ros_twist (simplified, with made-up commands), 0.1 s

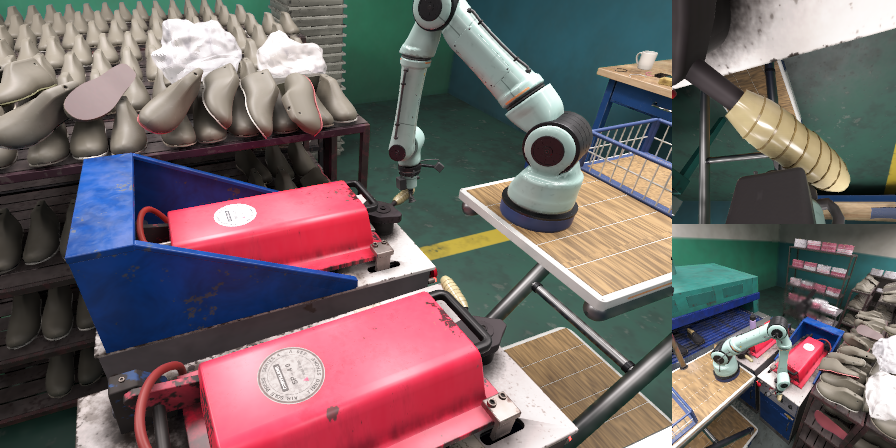R 401 -402 841, -7 16 -98, -7 -99 -16, 40. Camera 1069 606 1558, -31 -77 -56, -93 37 1

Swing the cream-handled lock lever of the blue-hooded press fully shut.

twist: {linear: {x: 0.095, y: -0.168, z: -0.013}, angular: {x: -0.23, y: -0.11, z: -0.17}}
gripper: {position: 0.040}
